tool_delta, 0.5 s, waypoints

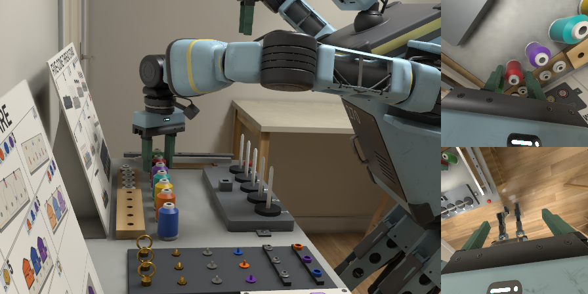R 70 47 1444, 0 100 0, -7 0 100, 110. L -117 342 1126, 0 100 0, -71 0 -71, 48. Base. Camera 383, 2 25 97, 100 -7 0

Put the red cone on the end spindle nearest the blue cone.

R500500500 L500500502500500500475 B500500500
